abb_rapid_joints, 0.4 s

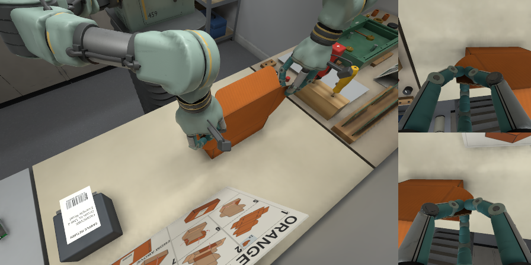R joints 105 27 -103 71 -99 99 -47, 603 -152 181, 0 17 -98, -53 -83 -15, 2, tips 0 -9 144, 7 3 144, -9 5 144. L joints 105 28 -103 71 -99 99 -46, 601 155 180, 0 -17 -98, 54 -83 15, 6, tips 0 8 147, 7 -4 148, -14 -8 146. Torso joints 360. Base. Camera 800 -301 578, -46 30 -84, 55 84 1
T_ROB_R: MoveAbsJ [104.8,27.1,-102.7,70.6,-98.6,98.5,-46.8], vmax, fine, tool0;
T_ROB_R: g_MoveTo 2.3;
T_ROB_R: Set_thumb [0.0,-8.8,143.9];
T_ROB_R: Set_index [7.4,3.1,143.5];
T_ROB_R: Set_middle [-9.3,5.0,144.4];
T_ROB_L: MoveAbsJ [104.8,27.6,-102.6,71.2,-98.8,98.5,-46.0], vmax, fine, tool0;
T_ROB_L: g_MoveTo 5.5;
T_ROB_L: Set_thumb [0.0,7.6,147.2];
T_ROB_L: Set_index [7.1,-4.1,147.5];
T_ROB_L: Set_middle [-14.4,-8.1,146.4];
Set_torso [360.4];
Set_base [0.0,0.0,0.0];

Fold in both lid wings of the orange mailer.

T_ROB_R: g_MoveTo 0.0;
T_ROB_R: Set_thumb [0.0,-4.8,142.9];
T_ROB_R: Set_index [2.5,2.3,141.2];
T_ROB_R: Set_middle [-1.9,0.7,140.3];
T_ROB_L: g_MoveTo 0.0;
T_ROB_L: Set_thumb [0.0,4.3,144.7];
T_ROB_L: Set_index [1.4,-0.7,143.8];
T_ROB_L: Set_middle [-9.1,-5.2,144.5];
